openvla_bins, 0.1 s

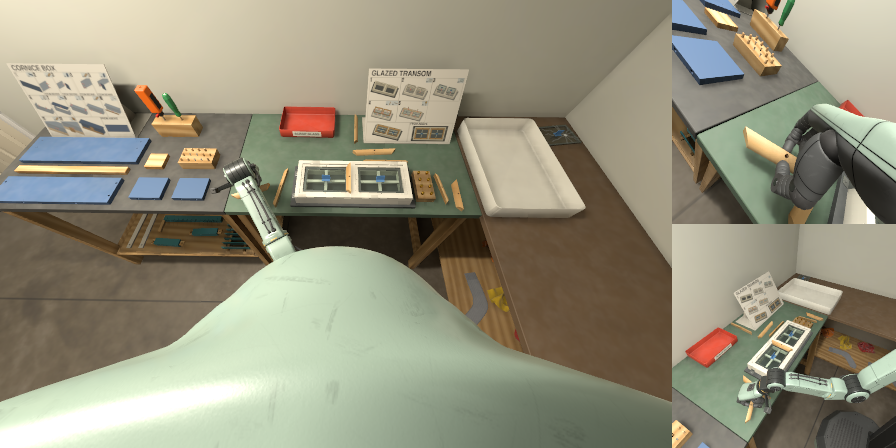R -337 -130 912, 1 50 86, -32 -82 48, 4, tips 22 38 129, 25 70 130, 8 53 77, -13 50 68. Base. Head 0 62. Camera 788, 0 -47 -88

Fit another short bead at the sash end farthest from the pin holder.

142 121 125 128 118 110 0 128 128 128 128 128 128 128 128 128 128 128 128 128 128 128 128 128
